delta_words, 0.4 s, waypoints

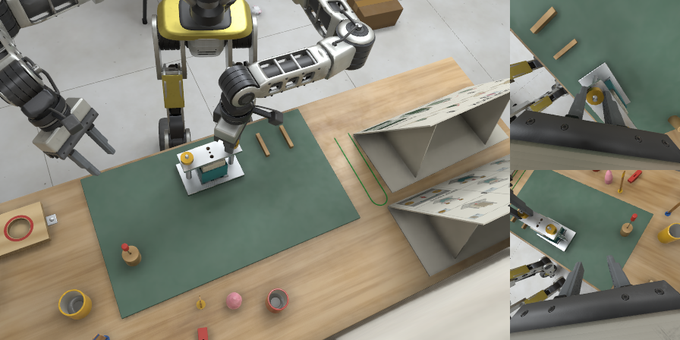R -237 768 398, 48 85 -21, -40 0 -92, 44. L 30 841 496, 0 100 0, -40 0 -92, 29. Base. Camera 959, 9 89 45, 100 -10 0

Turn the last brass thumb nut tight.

L right 0 cw 51 close 28 B500500500
